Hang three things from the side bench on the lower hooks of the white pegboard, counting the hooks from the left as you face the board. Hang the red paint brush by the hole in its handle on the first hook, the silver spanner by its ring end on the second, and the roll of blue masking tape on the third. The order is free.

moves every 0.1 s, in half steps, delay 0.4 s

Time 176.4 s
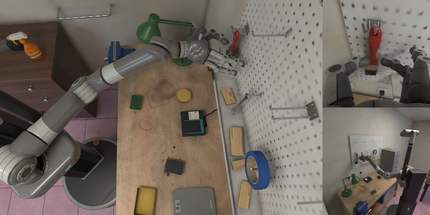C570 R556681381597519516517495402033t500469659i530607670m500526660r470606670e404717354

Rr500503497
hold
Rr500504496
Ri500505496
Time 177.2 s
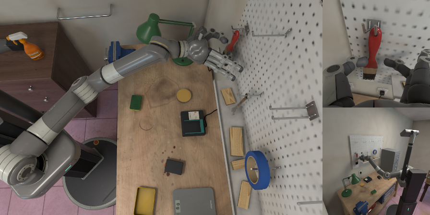C570 R556681381597519516517495402040t500467658i530621661m500530660r470621661e404717354

hold
R486496498499500507500
R471494496499500516500
R457490495496500524500e490466512
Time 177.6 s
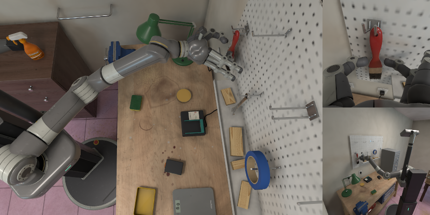C570 R556681381597519516517495402040t500467658i530625657m500530660r470621660e404717354

R451488491494500532500e500460504
R449488492495500534500e507456501
R450490494495500534500e505446502
R455490495495500531500
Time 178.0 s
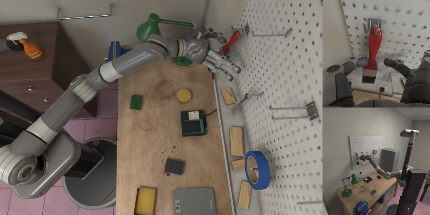C570 R551681381595527516517496402040t500467658i530625657m500530660r470621660e402713356

R464492495496500524500
R476494496497500517500
R486498498497500513500
R493498499497500508500
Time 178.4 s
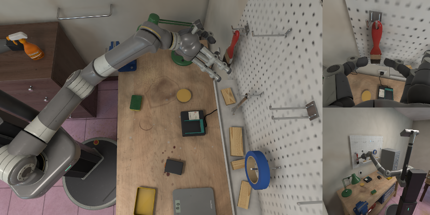C570 R540679380586549514518496402040t500467658i530625657m500530660r470621660e402702357

R496500500
hold
R499498498
hold
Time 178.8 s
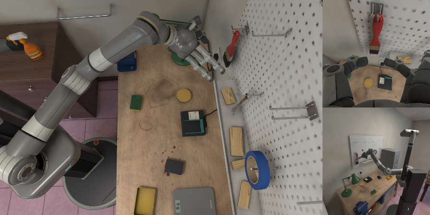C570 R535678379580559513519496402040t500467658i530625657m500530660r470621660e402697357

hold
hold
hold
hold
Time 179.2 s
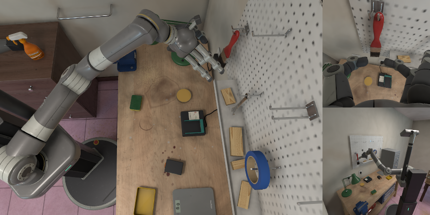C570 R535678379579560513519496402040t500467658i530625657m500530660r470621660e402697357

hold
hold
hold
hold
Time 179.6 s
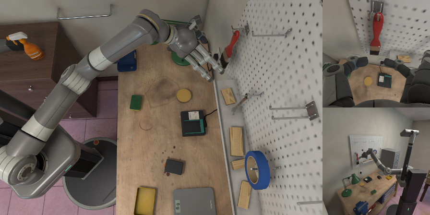C570 R535678379579560513519496402040t500467658i530625657m500530660r470621660e402696357

hold
hold
hold
hold
